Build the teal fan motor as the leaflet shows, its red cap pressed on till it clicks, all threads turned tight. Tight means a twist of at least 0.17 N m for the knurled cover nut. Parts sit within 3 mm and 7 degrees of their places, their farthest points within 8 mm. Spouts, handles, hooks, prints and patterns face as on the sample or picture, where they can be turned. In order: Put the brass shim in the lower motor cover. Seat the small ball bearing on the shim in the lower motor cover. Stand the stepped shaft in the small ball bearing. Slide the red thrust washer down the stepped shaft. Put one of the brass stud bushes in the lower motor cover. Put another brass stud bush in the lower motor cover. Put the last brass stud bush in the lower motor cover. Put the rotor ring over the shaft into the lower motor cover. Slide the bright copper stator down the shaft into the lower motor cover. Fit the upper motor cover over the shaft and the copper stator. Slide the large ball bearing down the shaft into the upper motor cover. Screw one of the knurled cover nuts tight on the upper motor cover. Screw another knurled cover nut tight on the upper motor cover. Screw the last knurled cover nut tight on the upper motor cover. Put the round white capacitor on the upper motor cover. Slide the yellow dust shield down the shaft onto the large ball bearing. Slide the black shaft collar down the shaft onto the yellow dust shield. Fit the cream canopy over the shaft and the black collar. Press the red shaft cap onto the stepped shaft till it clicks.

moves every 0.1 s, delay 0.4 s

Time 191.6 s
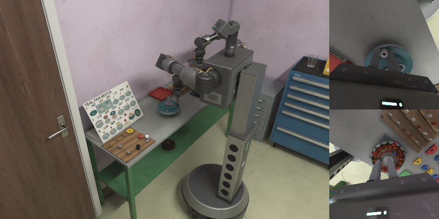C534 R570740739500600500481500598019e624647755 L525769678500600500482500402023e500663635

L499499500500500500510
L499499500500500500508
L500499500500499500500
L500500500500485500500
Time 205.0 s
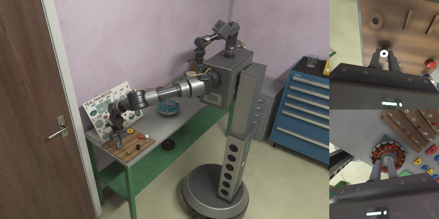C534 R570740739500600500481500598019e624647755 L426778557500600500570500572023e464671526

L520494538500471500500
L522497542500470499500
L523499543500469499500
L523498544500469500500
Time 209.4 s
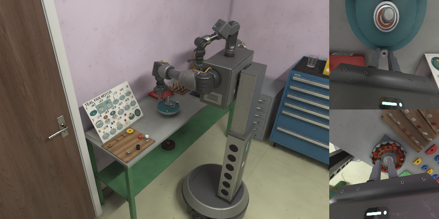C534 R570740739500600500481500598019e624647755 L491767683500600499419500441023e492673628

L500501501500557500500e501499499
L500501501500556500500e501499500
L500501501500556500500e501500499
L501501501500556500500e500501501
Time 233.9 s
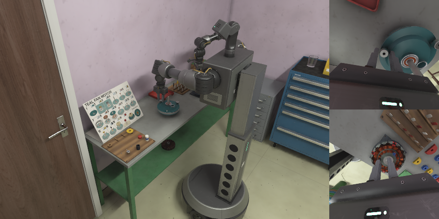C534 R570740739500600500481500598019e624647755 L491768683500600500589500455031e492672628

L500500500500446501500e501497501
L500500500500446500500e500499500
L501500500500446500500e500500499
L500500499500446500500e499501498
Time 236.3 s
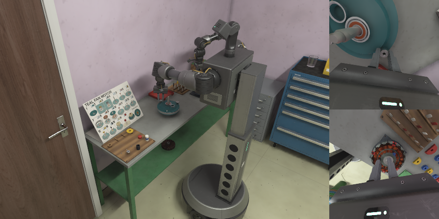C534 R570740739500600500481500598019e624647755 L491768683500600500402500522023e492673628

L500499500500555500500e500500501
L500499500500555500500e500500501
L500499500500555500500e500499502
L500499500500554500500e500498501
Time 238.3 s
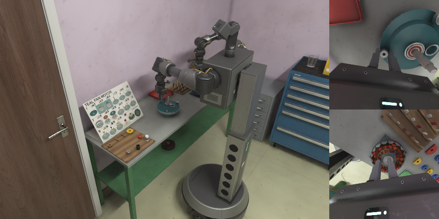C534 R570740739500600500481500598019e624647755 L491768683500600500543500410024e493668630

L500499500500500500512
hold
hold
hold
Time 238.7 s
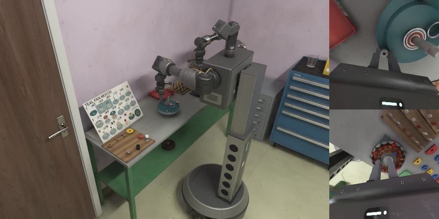C534 R570740739500600500481500598019e624647755 L491768683499600500516500401023e493666630

hold
hold
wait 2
L500493500
L500484499
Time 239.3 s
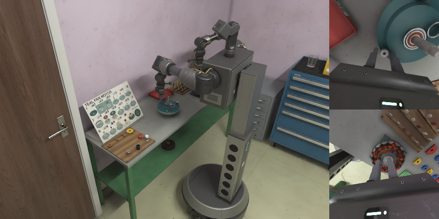C534 R570740739500600500481500598019e624647755 L491768683499600500516500401035e493666630

L498474494500499500500
L496470487500497499507
L492477479500490499500
L489487471500483500500
L486497463500479500500
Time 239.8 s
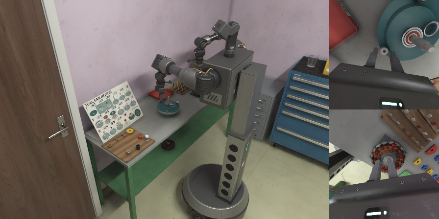C534 R570740739500600500481500598019e624647755 L491764683499600500516500401035e493663629

L484501458500478500500
L484504456499478500500
L484504455499478500500
L484503455500477499500
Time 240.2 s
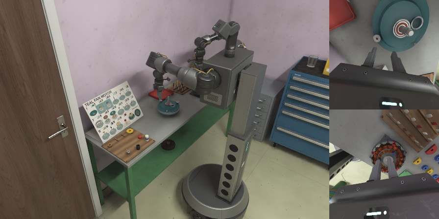C534 R570740739500600500481500598019e624648755 L488755673500600500533500406042e484656621

L484503455500477499500
L484504455500477500500
L484504456500478500500
L483503456500478500500
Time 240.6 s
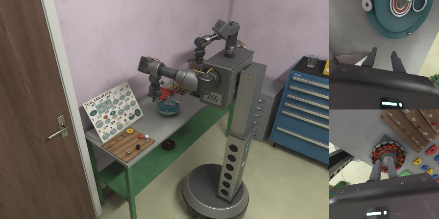C534 R570740739500600500481500598019e624647755 L480757652500600500566500425042e469657600

L483503455499477500500
L484503455499477500500
L484504456500478500500
L484504456500478500500
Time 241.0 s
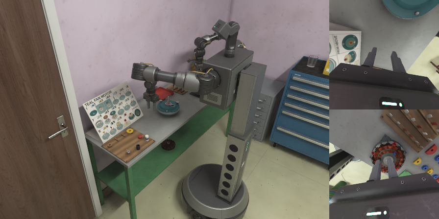C534 R570740739500600500481500598019e624647755 L474758635500600500585500448042e463658585

L484503456500478500500e498499456
L484503456500478500500
L484503455500477500500
L484504455499477500500
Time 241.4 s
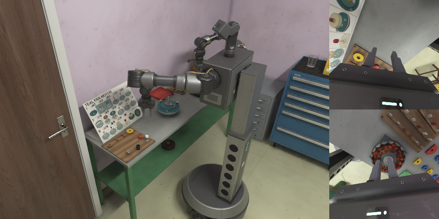C534 R570740739500600500481500598019e624647755 L467760615500600500598500479042e459660566

L483504456499478500500
L483503456500478500500
L484503456500477500500
L484503455500477500500
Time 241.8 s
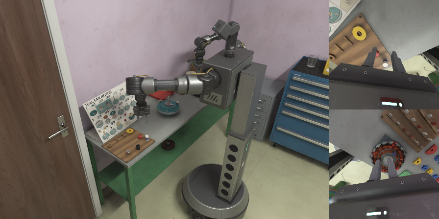C534 R570740739500600500481500598019e624648755 L460761596500600500599500513042e459661546

L484503456500478500500e513499465
L484504456500478500500
L484504456499478500500
L484504456499478500500
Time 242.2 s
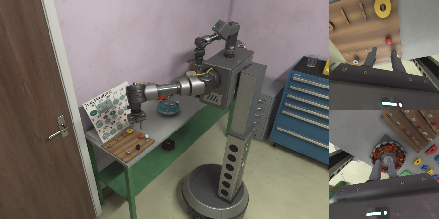C534 R570740739500600500481500598019e624648755 L453763577500600500589500545042e463662528

L484504458500478501500
L487507465500481501500
L491512475500486500500
L495515486499493500500
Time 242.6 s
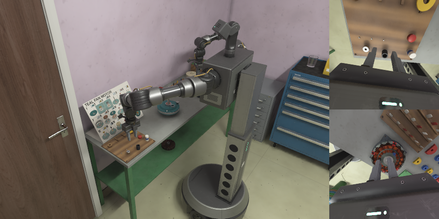C534 R570740739500600500481500598019e624647755 L446764558501600500569499572042e469663514

L497515494
L499509499
hold
hold
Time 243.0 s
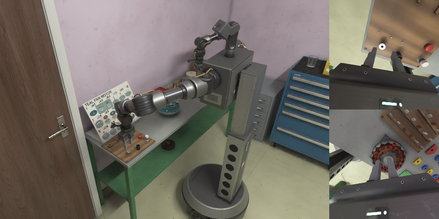C534 R570740739500600500481500598019e624647755 L441768544501600500549499587042e474665506

hold
L500500500
L500504500
L501511500
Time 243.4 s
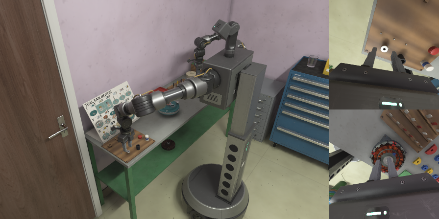C534 R570740739500600500481500598019e624647755 L441772544500600500549500587042e473667506

L501516500
L501517500501499500500
L500513500
L501507500500500500500
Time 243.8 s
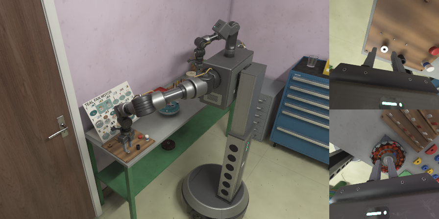C534 R570740739500600500481500598019e624647755 L441774544500600500549500587042e473668507

L500501500
hold
L500499500500500500476
hold
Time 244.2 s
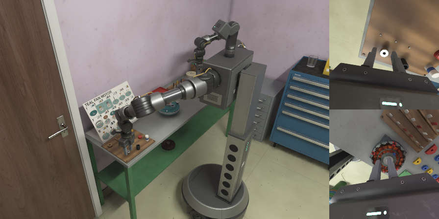C534 R570740739500600500481500598019e624647755 L441779544500600500549500587042e472670508

hold
hold
hold
hold
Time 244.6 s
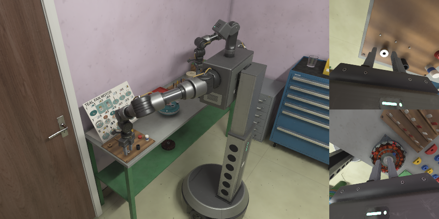C534 R570740739500600500481500598019e624647755 L441779544500600500549500587036e472670509

L500500500500500500491
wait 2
L500492500
L501484501
L504474506500498500500e503486494
L508469513500495500500
L513475521500487500500
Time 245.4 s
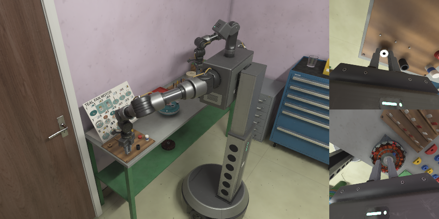C534 R570740739500600500481500598019e624647755 L441779544500600500549500587023e472670509

L517486528500479500500
L520493535500475500500
L522497538500474500500
L523498540500473499500
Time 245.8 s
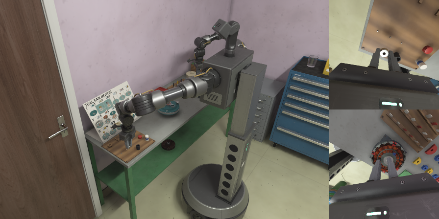C534 R571740739500600500481500598019e624647755 L444767549500600500540500592023e473665506

L524498540500472499500e486499528
L524498541500472500500
L524498540500473500500
L524498540500473500500
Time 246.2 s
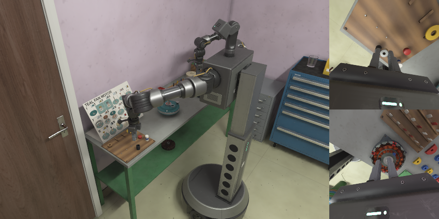C534 R570740739500600500481500598019e624647755 L452765562499600500508500600023e470665512

L524498540500473500500
L524498540500473500500
L524498540500473499500e492502542
L524498540500473499500e494502544
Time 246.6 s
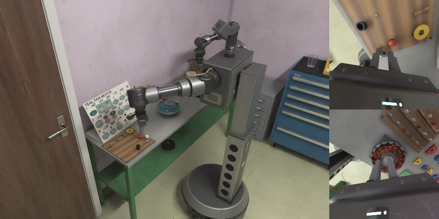C534 R570740739500600500481500598019e624647755 L462764580500600500468500595023e464666525

L524498541500473500500e496504545
L524498540500473500500e499504547
L523498540501473500500e501501545
L523498540501473500500e504494550
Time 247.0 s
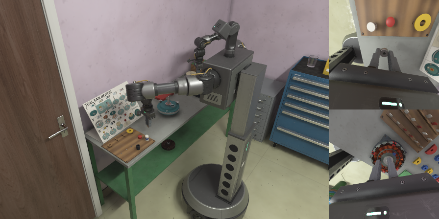C534 R570740739500600500481500598019e624647755 L472764597500600500434500575023e460668542

L524498540500473500500e507495552
L524497540500473500500e509498548
L524498540500473500500e511503544
L524498540500473500500e514494546
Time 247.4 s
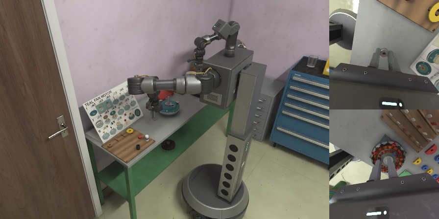C534 R570740739500600500481500598019e624647755 L482763615500600500410500543023e459669562

L524498539500473500500e517493547
L522498538501475500500
L520497534501477500500
L515498525500482500500
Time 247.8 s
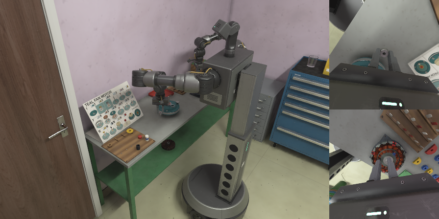C534 R570740739500600500481500598019e624647755 L493762632500600500400500504023e463668583

L509499516500489500500
L504500507501495500500
hold
L500500500500500500500
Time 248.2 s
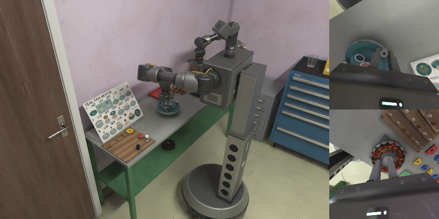C534 R570740739500600500481500598019e624648755 L502761649500600500406500467023e471667603

hold
hold
L500506500
L500512500
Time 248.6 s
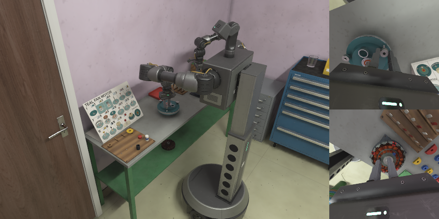C534 R570740739500600500481500598019e624648755 L503761651500600501407500463023e472668605

L500514499
L499512500
L500508500
hold
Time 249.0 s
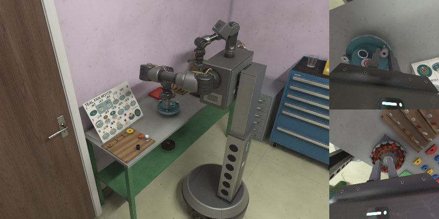C534 R570740739500600500481500598019e624648755 L503763651500600500407500463023e472669605

hold
L499501500500521500500
L499501500500543500500e501489503
L499501500500551500500
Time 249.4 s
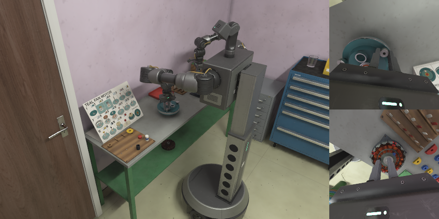C534 R570740739500600500481500598019e624648755 L503767651500600500407500463023e473673605

L499501500500552500500
L499501500500553500500
L499501500500553501500e504488507
L499501500500553500500
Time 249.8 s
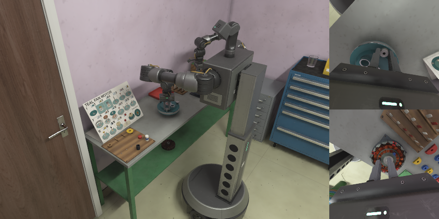C534 R571740739500600500481500598019e624648755 L503767651500600500400500501023e473671606

L499501500500553500500
L499501500500552501500e504488507
L499501500500552501500
L499501501500553500500
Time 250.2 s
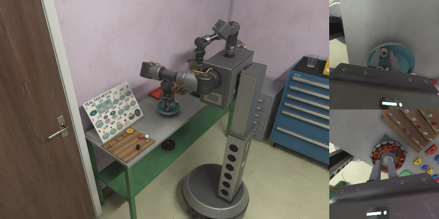C534 R570740739500600500481500598019e624647755 L503767651500600500430500572023e474666608

L499501501500553500500
L499501501501552500500e502498502
L499501501501552500500
L499501501500553500500e499502499
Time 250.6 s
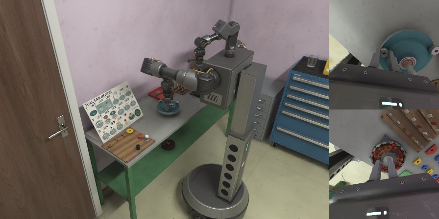C534 R571740739500600500481500598019e624648755 L504767651500600500500500600023e476661611

L499501501500553500500
L499501501501552500500e499500499
L499501501501553500500e499500499
L499501501500553500500e500501500
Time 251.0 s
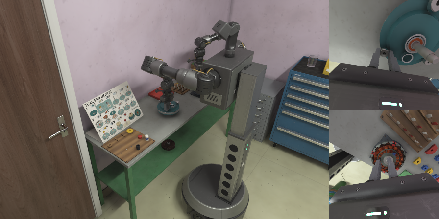C534 R570740739500600500481500598019e624648755 L503767651500600500571500571023e477659612

L499501501500553500500e499502499
L499501501500552500500
L499501501500552500500e499503499
L500501501500553500500
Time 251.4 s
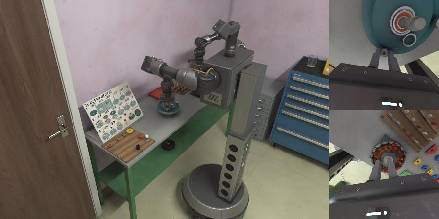C534 R571740739500600500481500598019e624647755 L503767651500600500600500501023e476659612

L500501501500553500500e500502500
L500501501500552500500
L500501501500552499500
L500500501500553500500
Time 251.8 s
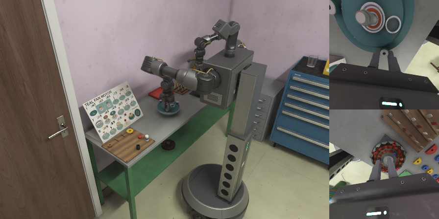C534 R571740739500600500481500598019e624647755 L503767651500600500572500430023e476659612

L500500501500549500500
L500500501500531500500
hold
hold
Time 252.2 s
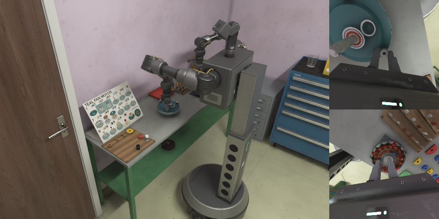C534 R570740739500600500481500598019e624647755 L503767651500600500502500400023e477658612

L500500500500500500500
hold
L500500500500500500510
L500500500500500500508
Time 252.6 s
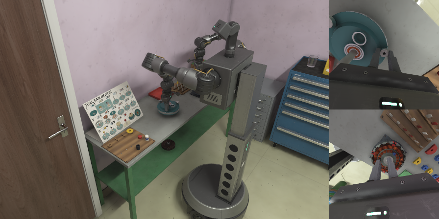C534 R570740739500600500481500598019e624647755 L503767651500600500465500406023e478655614

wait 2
L500501500500496500500
L500501500500477500500
L500500500500457500500
L500500500500448500500
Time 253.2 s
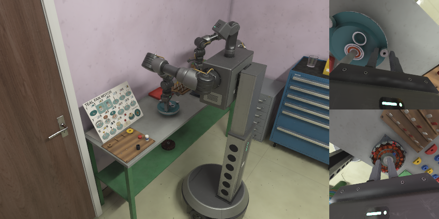C534 R570740739500600500481500598019e624647755 L503767651500600500465500406031e478655614

L500500500500447500500
L500500500500446500500
L500500500500446500500
L500500500500446500500
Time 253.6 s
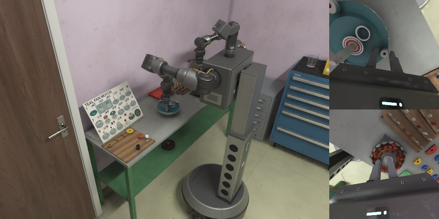C534 R570740739500600500481500598019e624647755 L503768651500600500497500400031e477658613

L500500499500446500500
L500500499500446500500
L500501500500446501500
L500500500500446501500e499510497
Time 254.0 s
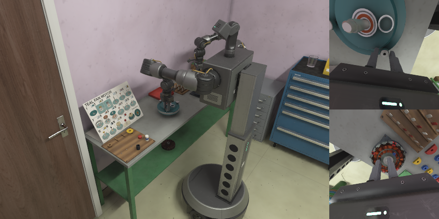C534 R570740739500600500481500598019e624647755 L503768651500600500569500428031e475663610

L500500500500446500500
L500500500500446500500
L500501499500447500500
L500500500500447500500e500506499
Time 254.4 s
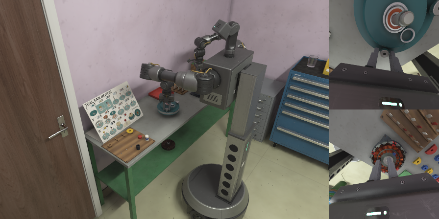C534 R570740739500600500481500598019e624647755 L503768651500600500600500500031e474669607

L500500500500446500500e501495503
L500499500500446500500
L501499500500446500500e500500500
L500500500500446500500e501499502
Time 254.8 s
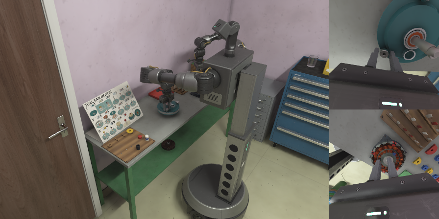C534 R570740739500600500481500598019e624647755 L503768651500600500570500571031e473674605

L500500500500446500500
L500500500500446500500e501499502
L500500499500446500500
L500500500500446500500e500504499
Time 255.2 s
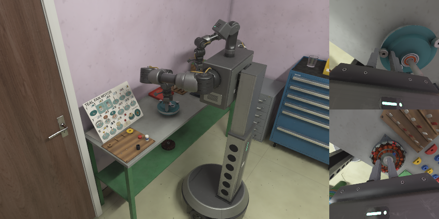C534 R570740739500600500481500598019e624647755 L503768651500600500488500599031e473673605

L500501499500446500500e501499502
L500500500500446500500e501498502
L500499500500446500486e500501500
L500500500500446500500e501498502
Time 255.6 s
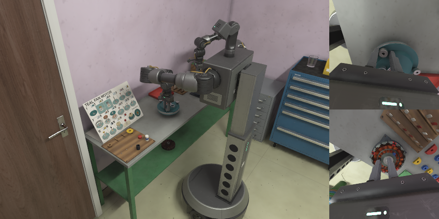C534 R570740739500600500481500598019e624647755 L503768651500600500427500568031e473673605

L500500499500450500500
L500500499500469500500
L500500500500492500500
L500500500500521500491e500492502
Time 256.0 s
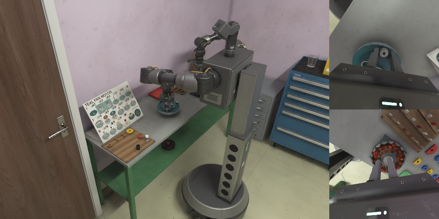C534 R570740739500600500481500598019e624647755 L503768651500600500400500494029e473674605

L500500500500543500500
L500500500500554500500
L500500499500556500500
L499500499500555500500
